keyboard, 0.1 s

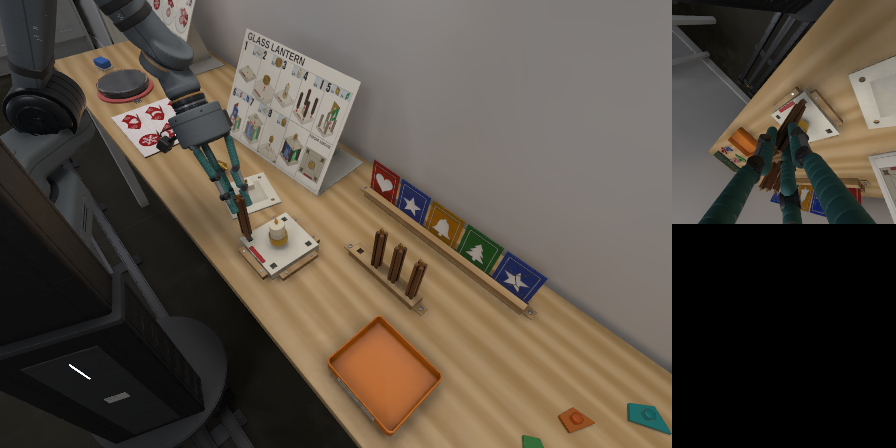R -191 555 532, 36 83 -43, -55 56 62, 21. Base. Camera 1490, 2 76 65, 100 -2 0

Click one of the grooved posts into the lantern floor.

> d1 f2 x21
